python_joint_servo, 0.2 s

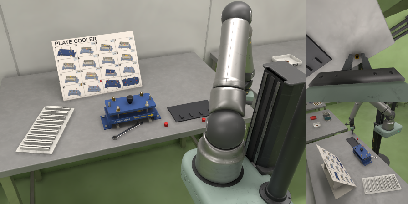R joints 118 47 -16 107 24 30 -31, -287 -373 14, 0 0 -100, -86 50 0, 26. Torso joints 572. Camera 461 558 856, -27 -77 -57, -95 32 2
arm.servo_j([2.068, 0.823, -0.283, 1.867, 0.427, 0.516, -0.543])
arm.gripper.move(0.026)
torso.move(0.572)

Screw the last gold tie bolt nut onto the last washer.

pass
